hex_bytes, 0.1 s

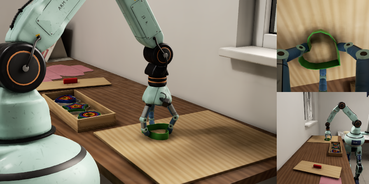R 61 453 1209, -1 100 -1, -96 -1 26, 71, tips 0 -43 147, 38 22 146, -38 22 147. Base. Camera 1325, 0 26 97, 100 0 0

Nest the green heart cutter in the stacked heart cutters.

7DA83F75F8008007CC9D3800800800800800800800800800800800800
